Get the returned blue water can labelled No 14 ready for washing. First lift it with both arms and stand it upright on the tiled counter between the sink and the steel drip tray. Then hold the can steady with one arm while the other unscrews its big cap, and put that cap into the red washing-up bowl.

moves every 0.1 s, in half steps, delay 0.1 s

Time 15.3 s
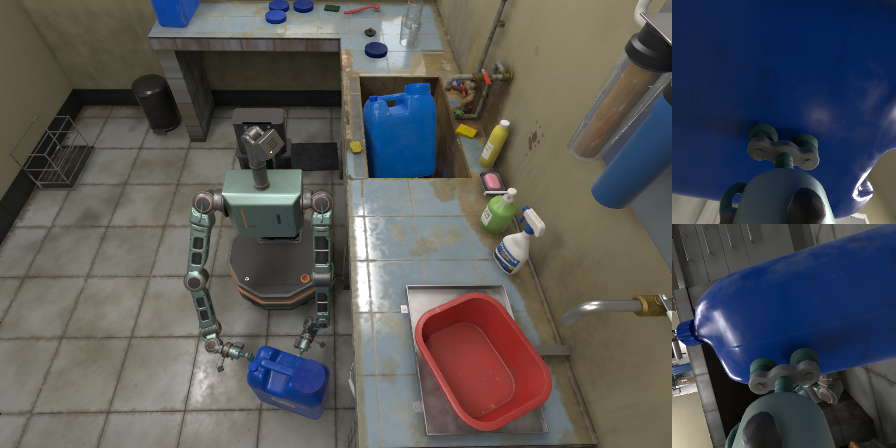C554 R415936372595500469500600500000e353883446 L463961377469500405500400500040e492889453

R519500493 L493498488
R511500496 L498500492
L499500494
R504500500
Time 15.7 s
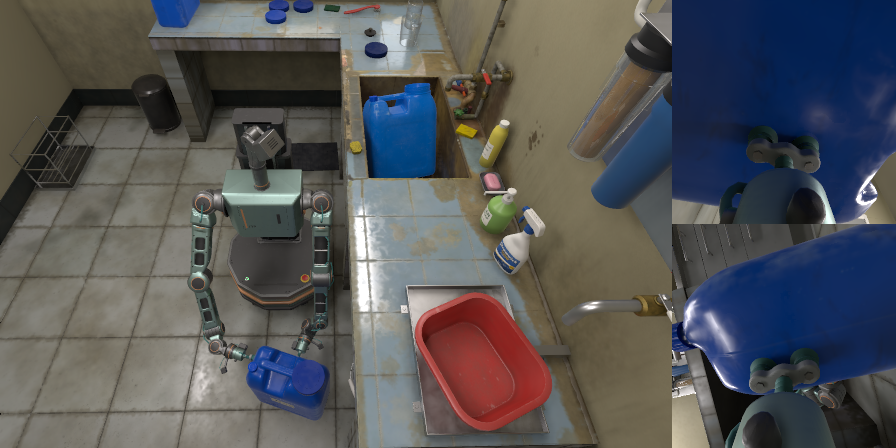C554 R418935371595500469500600500000e356883446 L462961375469500405500400500000e491890453

hold
R503500501
L499498498
R503494501e499494498 L499494498e499494498
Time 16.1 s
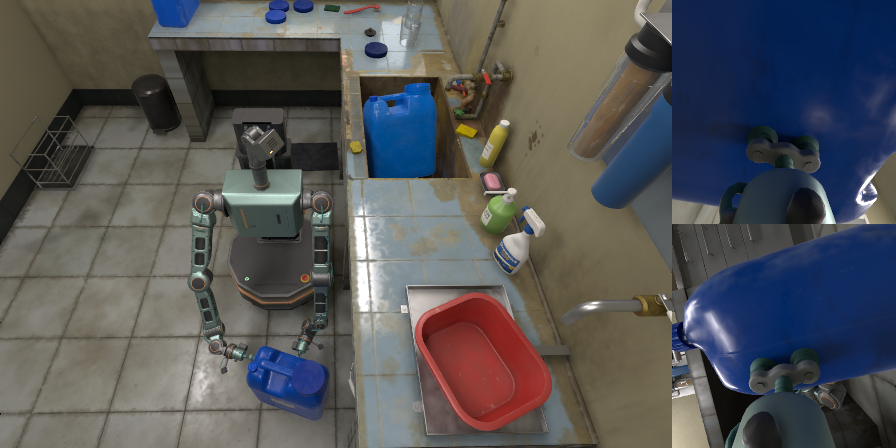C554 R418935371595500468500600500000e356883446 L462961375468500405500400500000e491890453

R503484501e499484498 L499484498e500484500
R503470501e499472498 L499470498e500472500
R501458502e500462500 L499456498e499462498
R501448502e496456500 L501444497e500452493
